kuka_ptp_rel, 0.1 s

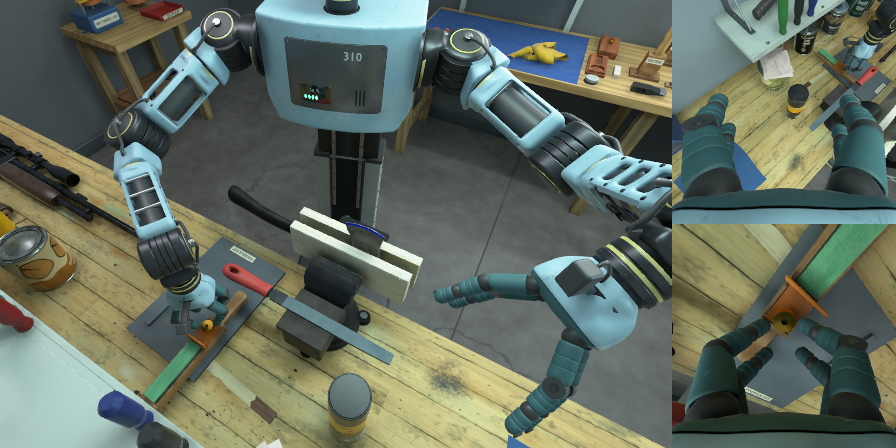R joints 58 36 -68 84 -116 89 -68, 520 -190 66, 0 0 -100, 35 -94 0, 26, tips 18 -21 131, 19 21 131, -19 21 131, -19 -21 131. L joints 73 44 -33 68 -87 90 -132, 623 264 388, 36 -65 -67, -87 -49 0, 112, tips 19 66 131, 19 -66 131, -19 -66 131, -19 66 131. Torso joints 794. Base. Camera 782 142 753, -62 -13 -77, -20 98 0

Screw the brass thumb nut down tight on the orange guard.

R: PTP_REL {A1 1.04, A2 0.01, A3 -1.42, A4 -0.81, A5 0.55, A6 -0.81, A7 -12.46}
R: GRIP(26.6)
